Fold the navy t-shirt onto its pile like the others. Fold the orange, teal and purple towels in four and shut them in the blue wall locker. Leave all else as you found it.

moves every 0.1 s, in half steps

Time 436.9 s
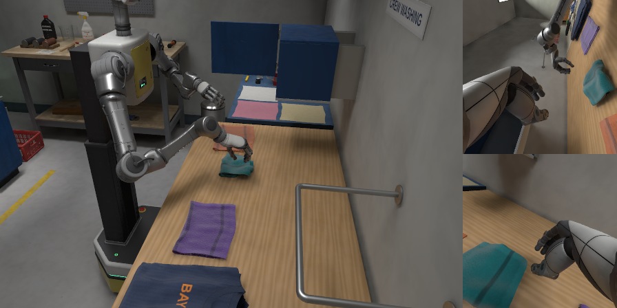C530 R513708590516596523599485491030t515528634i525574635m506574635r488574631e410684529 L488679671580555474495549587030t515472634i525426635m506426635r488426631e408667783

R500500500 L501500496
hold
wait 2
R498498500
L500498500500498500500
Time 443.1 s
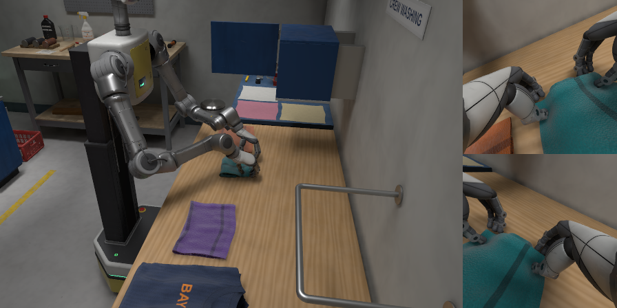C530 R522733599502596528600499495026t515530633i525573635m506573635r488573631e419687540 L525735632498596473401502516027t515470634i525427635m506427635r488426631e440699713

Ri500495500 L500506500t500497501m500505500
Rt500501501i500495500m500496500r500496500 L502506500500500500500t501496500i500504500m500505500r500504500
Rt499497501i500495500m500496500r500496500 Lt501495500i500504500m500505500r500504500
Ri500495500m500496500r500496500 Lt501495500i500504500m500505500r500504500
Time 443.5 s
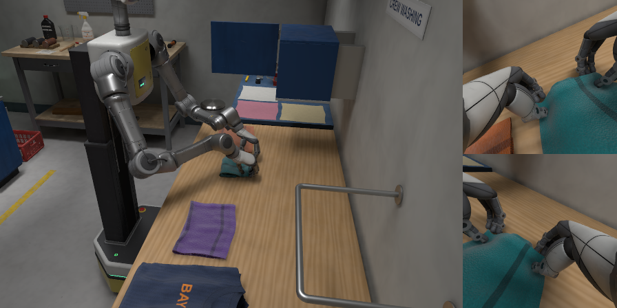C530 R522733599502596528600499495020t515531634i525566636m506568635r489568631e419687540 L525735632497596473401502516018t516467634i525432635m506434636r488432631e441699713

Ri500494500m500495500r500496500 Lt500499500i500505500m500506500r500504500
Ri500494500m500495500r500496500 Lt500501500i500505500m500506500r500504500
Ri500494499m500495500r500496500 Li500505500m500506499r500504500
Ri500493499m500495500r500496500 Li500505500m500507499r500504500
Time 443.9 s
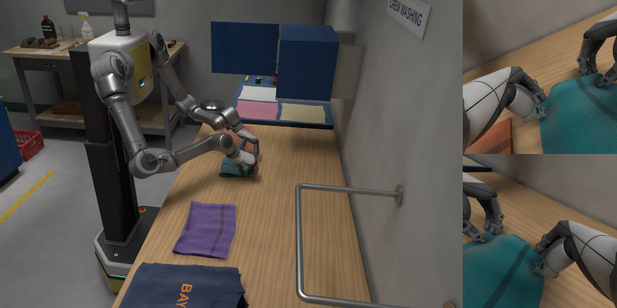C530 R522733599502596528600499495014t515530634i525560636m506562635r489563631e420687540 L525735632497596473401502516013t516468634i525437636m506439636r488437631e441699713

Ri500494499m500495500r500496500 L498506501i500506500m500507499r500504500
Ri500495500m500495500r500496500 Li500506500r500504500
Ri499495500m500495500r500496500 Li500506500m500507499r500504500
Ri499494499m500495500r500495500 Li500507499r500504500
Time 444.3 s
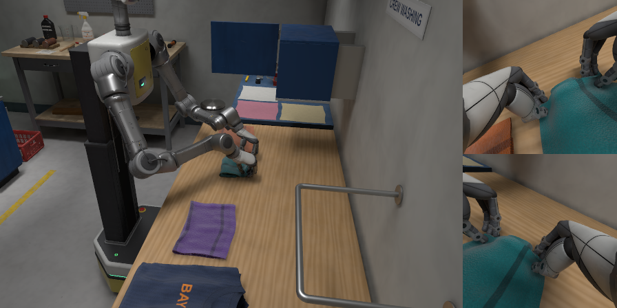C530 R522733599502596528600499495009t515530634i525555636m506556636r489558631e420687540 L525735632497596473401502515007t516467634i526443637m507445636r488442631e440699713

Rm500495500r500495500 Lt500497500i499504499m500502499r500505500
Rt501508499i499495498m500498499r500494500 Lt502484496i497510496m499505497r500506500
Rt502522494i497489495m500495496 Lt503471490i496515493m499509495
Rt504534488i495483492m499491494 Lt504464485i496516492m499512494
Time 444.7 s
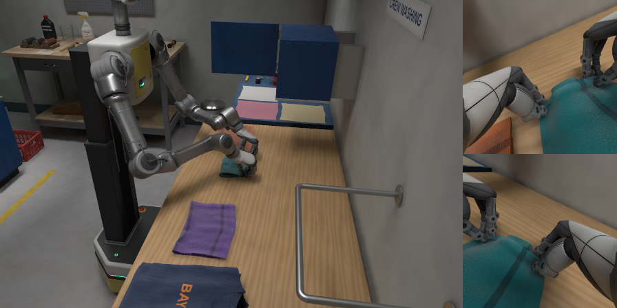C530 R522733599502596528600499495004t516532634i525552635m507553634r489552631e419687540 L525735632497596473401502516000t516464634i524452634m506447635r488448631e440699713

Rt504535486i495482491m499490495 Lt504465485m499512494
Rt504534486 L502506500t504465485
R502512500t504534486i495482491 Lt504466485i495516492m499512494
Rt504535486i495481491m499490496 Lt504466485
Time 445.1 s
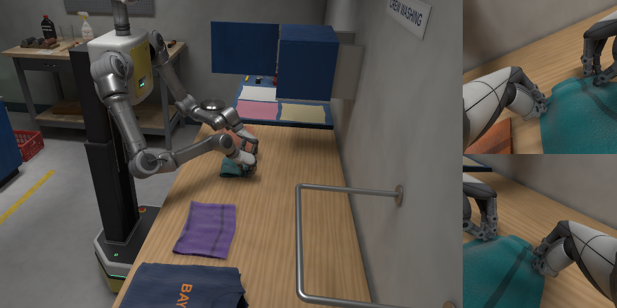C530 R522733599503596528600499495002t516534634i524552635m506553635r489551631e419687540 L525735632497596473401502516000t517462634i525449635m503448635r488449631e440699713

Rt504535486 L502504500t504466485i495517491
R500512500t504535486m500489495 Lt504466485
Rt504536485 L502506500t504466485
R500512500t504537485 Lt504467485
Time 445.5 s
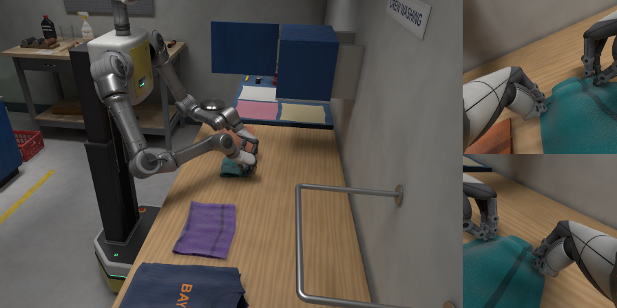C530 R522733599503596528600499495001t516534634i525551635m507551635r489551631e420687540 L525735632497596473401502516000t517461634i525449635m502448635r488450631e441699713

Rt505537485 L502504500t504467485
R502512500t505537485 Lt504467485
Rt505537485 Lt504467485
Rt505537485 L502504500t504467485
Rt505537485 Lt504467485
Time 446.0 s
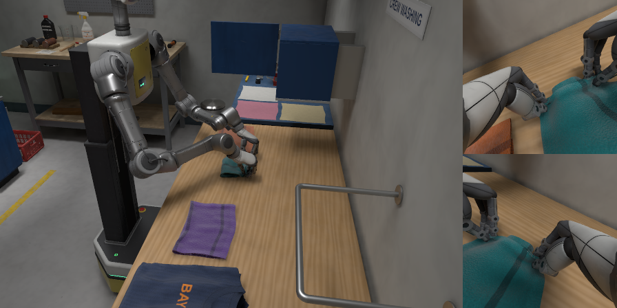C530 R522733599502596528600499495001t516534634i525551635m507552635r489551631e420687540 L526735632497596473401502516000t517461634i525449635m502449635r488450631e441699712

Rt505537485 L502506500t504467485
Rt505537485 Lt504467485
Rt505537485 Lt504467485
Rt505537484 Lt504467485
Rt505537484 Lt504467485
Rt505537484m498489494 Lt504467485
Rt505537484 Lt504467485
Rt505537484 Lt504467485
Rt505537484 Lt504467485
R500510500t505537484 L500502500t504467485
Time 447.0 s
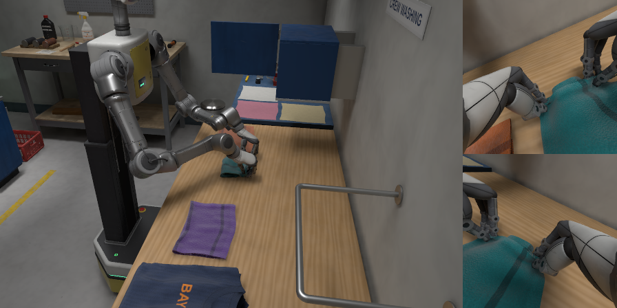C530 R522733599502596528600499495001t516534634i525551635m509552636r489551631e420687540 L526735632497596473401502516000t517461634i525449635m502449635r488450631e441699712

R500506500t505537484 L500498500t504467485
R500502500t505537484 L502494500t504467485
R500496500t505537484 L500490502t504467485
R500492502t505537484 L498486501t504467485
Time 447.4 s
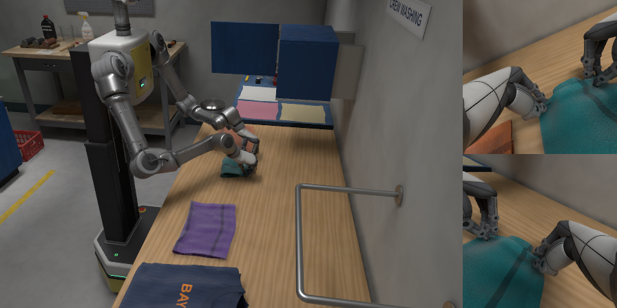C530 R523733599502596528600499495001t516535634i525551635m509552636r489551631e420687540 L526734632497596473401502516000t517461634i525448635m502449635r488450631e441699712

R498486501t505537484 L498482501t504467485
R496484501t505537484 L498480501t504468485
R494482499499500496500t505536484 L496482501499500498500t504468485
R492474498500500494500t504536484 L492476500500500494500t504468485
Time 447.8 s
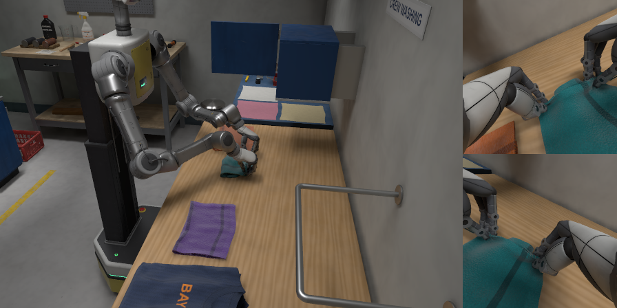C530 R522730599504596527600498495001t516535634i525551635m509552636r489551631e420687539 L526730632498596473401502515000t517461634i525448635m502448635r488450631e441699713

R490464498500500492500t504536484 L490464500500500492500t504468485
R487458495500500492500t504536485 L488458499498500491500t504468485
R487456493500500492500t504536485 L488456499498500491500t504468485
R489456495500500490500t504536485 L488456499498500491500t504468485e502498507
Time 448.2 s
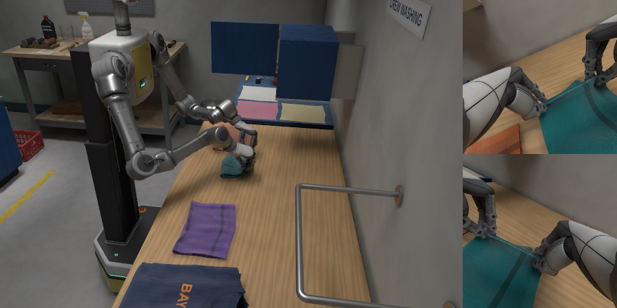C530 R520722598509596527600492495001t516535634i525551635m509552636r489551631e417686537 L524722632504596472402509515000t517461634i525448635m502448635r488450631e440699713

R489456495499500489500t504536485 L488456499498500491500t504468485
R487458495498500491500t504536485 L488458499498500491500t504468485
R489460495500500492500t504536485 L488462499498500491500t504468485
R490468498500500494500t504536485 L490470500500502494500t504468485
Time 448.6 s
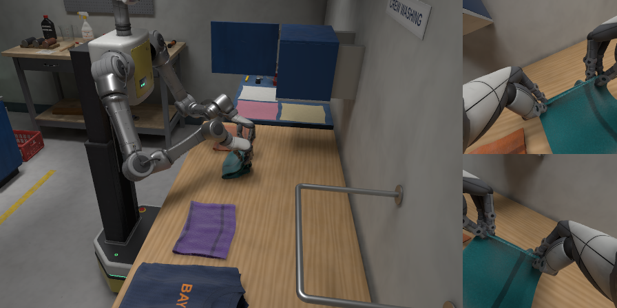C530 R519713596516595527599485494000t516535635i525552635m509552636r489551631e414686534 L522713631511595470402516515000t517461634i525448635m502448635r488450631e439699714

R494478499499500496500t504536484 L494480500t504468485
Rt504536484 L498490501500500498500t504468485
Rt504536484 L500496502t504468485
R498498501t504536484 Lt504468485
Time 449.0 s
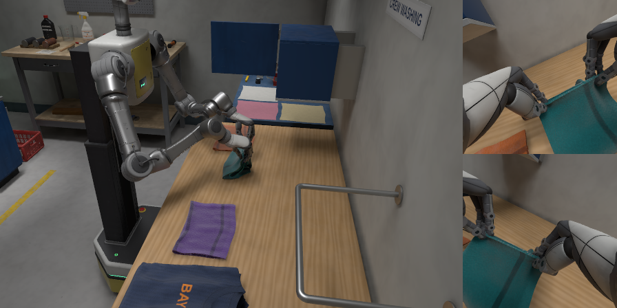C530 R518710596518595526598483494000t516535634i525552635m509552636r489551631e413686534 L522711631512595471403517516000t517461634i525448635m502448635r488450631e439699714

Rt504536484 Lt504468485
Rt504536484 Lt504468485
Rt504536484 Lt504468485
Rt504536484 Lt504468485
Rt504536484 Lt504468485
Rt504536484 Lt504468485
R498494500t504536484 L498496501t504468485
R497488497500500498500t504536484e502490490 L499488498499500498500t504468485
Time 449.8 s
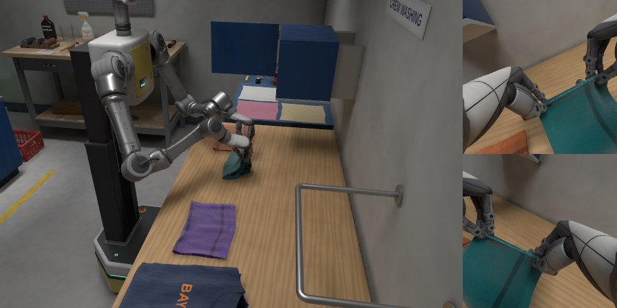C530 R518710596518595526598483494000t516535634i525552635m509552636r489551631e413685533 L522710631512595471403517516000t517461634i525448635m502448635r488450631e439699714

R498476493501500496500t504536484 L498474493499500496500t504468485
R499460487500500492500t504536484 L499458487498500493500t504468485
R501446482499500489500t504536484 L502446482498502491500t504468485
R503436478499500487500t504536484 L507438479499502487500t504468485
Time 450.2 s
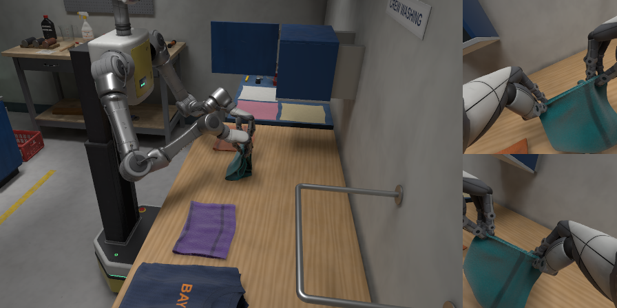C530 R518701592524594526597477494000t516535634i525552635m509552636r489551631e413683530 L523701627517594469404523516000t517460634i525448635m502448635r488450631e441698712

R510432476499500487500t504536484 L510432478499502487500t504468485e533486482
R514434479499500487500t504536484 L514432479497502487500t504468485e547478493
R516434479499502487500t504536484 L517436482497500487500t504468485e555472502
R515438481499502487500t504536484 L519438482497500487500t504468485e552470499
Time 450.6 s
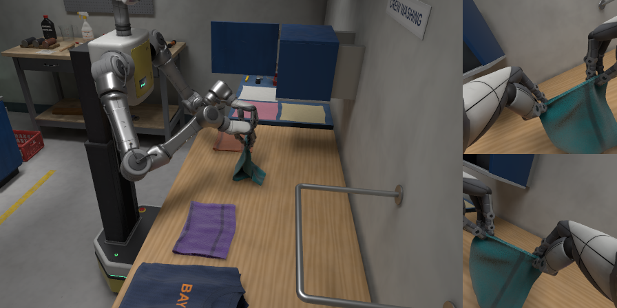C530 R522687587533591525594468493000t516536634i525552635m509552636r489551631e414679526 L526687622526591468407532516000t517460634i525448635m502448635r488450631e450694710

R519438482499502489500t504536484 L521440483499502489500t504468485e544472488
R523442481500502490500t504536484 L525442484498502491500t504468485e539474483
R530444481500500490500t504536484 L531444483498502491500t504468485
R535446482498500491500t504536484 L537446483498502491500t504468485
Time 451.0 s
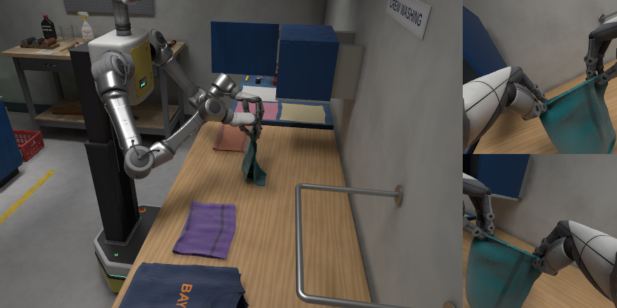C530 R528675583539589525592461493000t516536634i525552635m509552636r489551631e418674523 L533675618532589467409539517000t517460634i525448635m502449635r488450631e459688706

R541446484498502491500t504536484 L543448484498502491500t504468485
R547448485500502492500t504536484 L547448485496502491500t504468485
R547452487500502492500t504536484 L549452487496502491500t504468485
R544458488498502491500t504536484 L546458489498500491500t504468485
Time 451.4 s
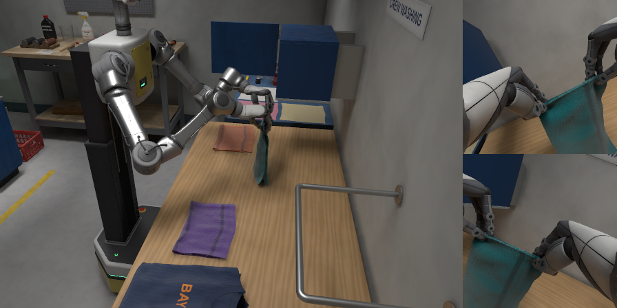C530 R539664579545586524589456492000t516536634i525552635m509553636r489551631e426669523 L544665614536586465412544518000t517460634i525448635m502449635r488450631e467682702

R535466490500500492500t504536484 L539466491500500494500t504468485
R524476494500500494500t504536484 L526476496499500496500t504468485e521480497
R513486497t504536484 L513488499499500496500t504468485
Rt504536484 L503494503t504468485
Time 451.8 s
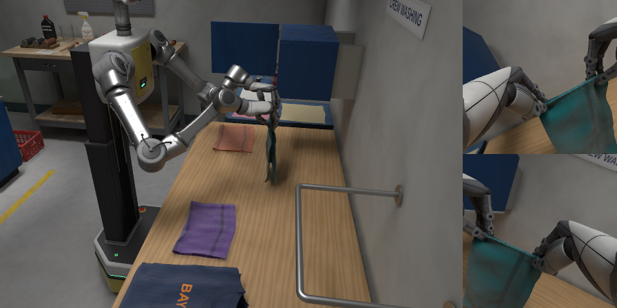C530 R544660578547585523588453492000t516536634i525552635m509553636r489551631e430667524 L549661613539585465413547518000t517460634i525448635m502448635r488450631e472678701

Rt504536484 Lt504468485
Rt504535484 Lt504468485
Rt504535484 Lt504468485
Rt504535484 Lt504468485
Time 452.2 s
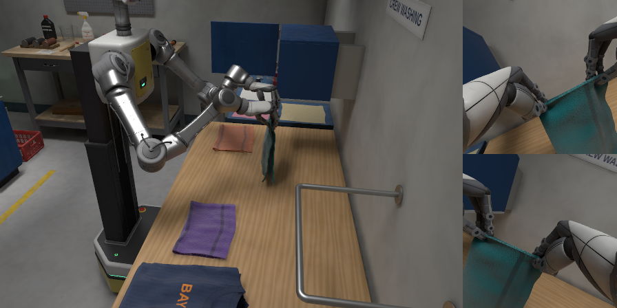C530 R544660578547585523588453492000t516536634i525552635m509553636r489551631e430667524 L549661613539585465413547518000t517460634i525448635m502448635r488450631e472678701

Rt504535484 Lt504468485
Rt504535484 Lt504468485
Rt504535484 Lt504468485
Rt504535484 Lt504468485
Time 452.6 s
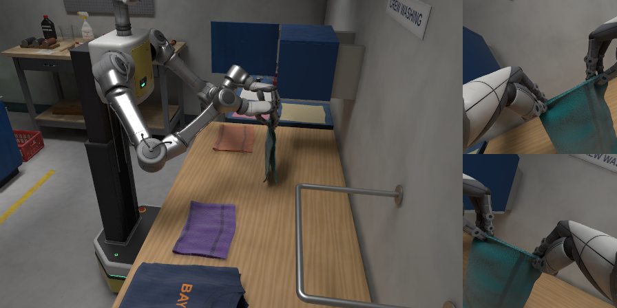C530 R544660578547585523588453492000t516536634i525552635m509553636r489551631e430667524 L549661613539585465413547518000t517460634i525448635m502448635r488450631e472678701

Rt504535484 Lt504468485
Rt504535484 Lt504468485
Rt504535484 Lt504468485
Rt504535484 Lt504468485
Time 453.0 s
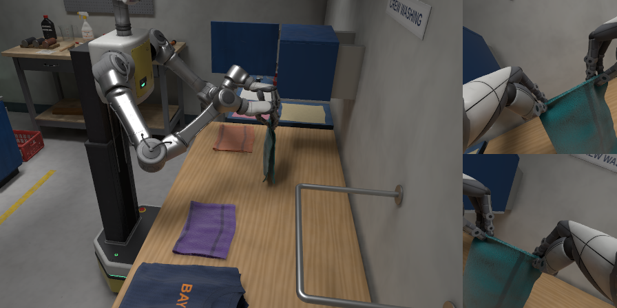C530 R544660578547585523588453492000t516536634i525552635m509553636r489551631e430667524 L549661613539585465413547518000t517460634i525448635m502448635r488450631e472678701

Rt504535484 Lt504468485
Rt504535484 Lt504468485
Rt504535484 Lt504468485
Rt504535484 Lt504468485
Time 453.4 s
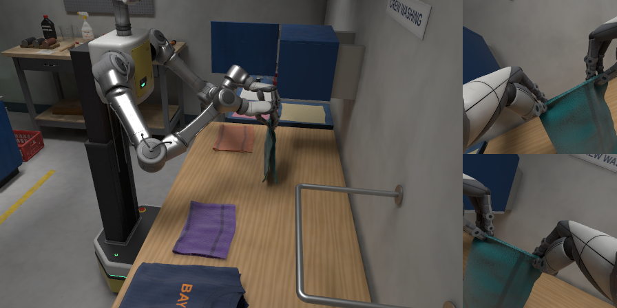C530 R544660578547585523588453492000t516536634i525552635m509553636r489551631e430667524 L549661613539585465413547518000t517460634i525448635m502448635r488450631e472678701

Rt504535484 Lt504468485
Rt504535484 Lt504468485
Rt504535484 Lt504468485
Rt504535484 Lt504468485
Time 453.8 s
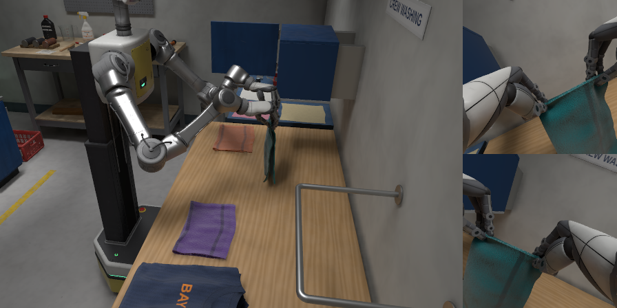C530 R544660578547585523588453492000t516536634i525552635m509553636r489551631e430667524 L549661613539585465413547518000t517460634i525448635m502448635r488450631e472678701

Rt504535484 Lt504468485
Rt504535484 Lt504468485
Rt504535484 Lt504468485
Rt504535484 Lt504468485
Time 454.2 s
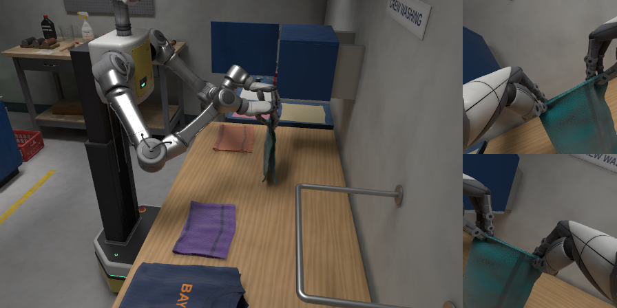C530 R544660578547585523588453492000t516536634i525552635m509553636r489551631e430667524 L549661613539585465413547518000t517460634i525448635m502448635r488450631e472678701

Rt504535484 Lt504468485
Rt504535484 Lt504468485
Rt504535484 Lt504468485
Rt504535484 Lt504468485
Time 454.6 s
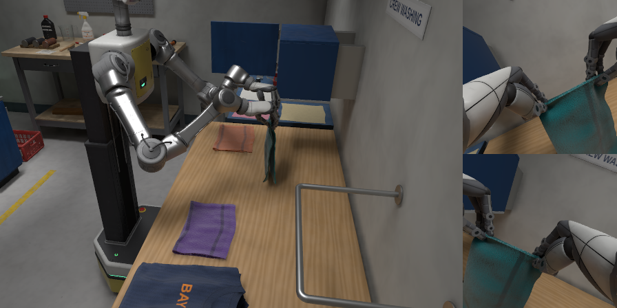C530 R544660578547585523588453492000t516536634i525552635m509553636r489551631e430667524 L549661613539585465413547518000t517460634i525448635m502448635r488450631e472678701

Rt504535484 Lt504468485
Rt504535484 Lt504468485
Rt504535484 Lt504468485
Rt504535484 Lt504468485
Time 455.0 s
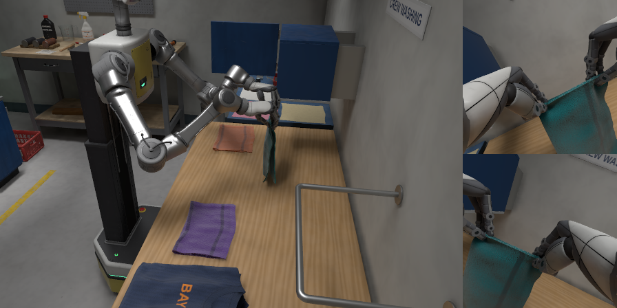C530 R544660578547585523588453492000t516536634i525552635m509553636r489551631e430667524 L549661613539585465413547518000t517460634i525448635m502448635r488450631e472678701

Rt504535484 Lt504468485
Rt504535484 Lt504468485
Rt504535484 Lt504468485
Rt504535484 Lt504468485
Rt504535484 Lt504468485
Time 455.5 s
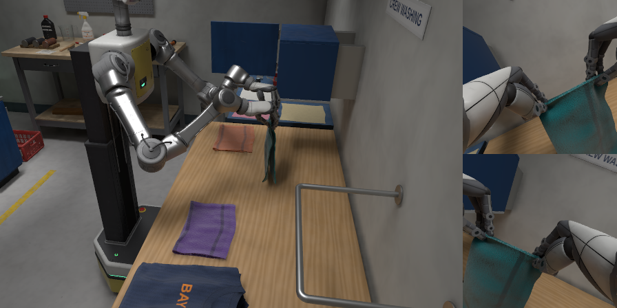C530 R544660578547585523588453492000t516536634i525552635m509553636r489551631e430667524 L549661613539585465413547518000t517460634i525448635m502448635r488450631e472678701

Rt504535484 Lt504468485
R506498501t504535484e509492498 L506498501t504468485
R516498500t504535484 L518498501t504468485
R534500496t504535484 L536498497t504468485
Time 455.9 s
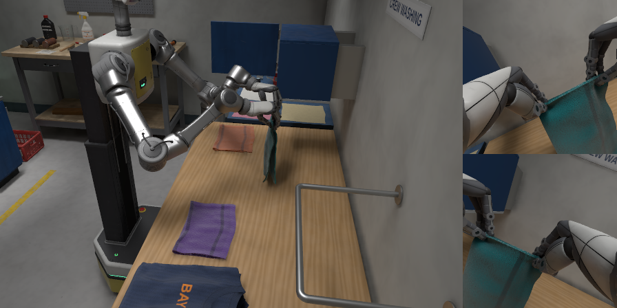C530 R547661577547585523588453492000t516536634i525552635m509553636r489551631e432666524 L552661612539585465413547518000t517460634i525448635m502448635r488450631e473677700

R549500494t504535484 L547500493t504468485
R549502494t504535484 L549504496t504468485
R540506496t504535484 L542506498t504468485
R519508499t504535484 L520508501t504468485
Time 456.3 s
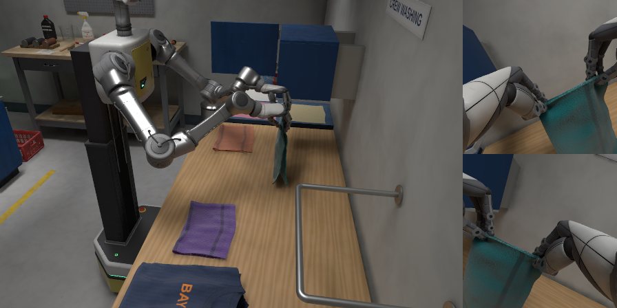C530 R557662576547585523588454492000t516536634i525552635m509553636r489551631e437664526 L562663611539585465413547518000t517460634i525448635m502448635r488450631e476673698

R498512501t504535484 L498512501t504468485
R476520506499500496500t504535484 L476522506499500498500t504468485
R459530508t504535484 L459532508t504468485e473530518
R451536508t504535484 L450534510499500496500t504468485
